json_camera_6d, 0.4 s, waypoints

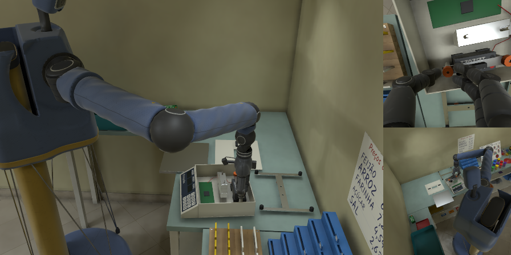R 206 262 1485, 1 87 49, 21 -48 85, 24, tips 0 -24 176, 15 23 178, -15 23 178. Base. Camera 1048, -1 -87 -49
{"arm": {"position": [0.206, 0.262, 1.485], "rotation": [-0.977, -0.091, 0.191, 0.211, -0.483, 0.850], "gripper": 0.024, "thumb": [0.000, -0.024, 0.176], "index": [0.015, 0.023, 0.178], "middle": [-0.015, 0.023, 0.178]}, "base": [0.000, 0.000, 0.000]}

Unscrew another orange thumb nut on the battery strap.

{"arm": {"position": [0.205, 0.263, 1.487], "rotation": [-0.847, -0.250, 0.468, 0.531, -0.421, 0.735], "gripper": 0.024, "thumb": [0.000, -0.024, 0.176], "index": [0.015, 0.023, 0.178], "middle": [-0.015, 0.023, 0.178]}, "base": [0.000, 0.000, 0.000]}
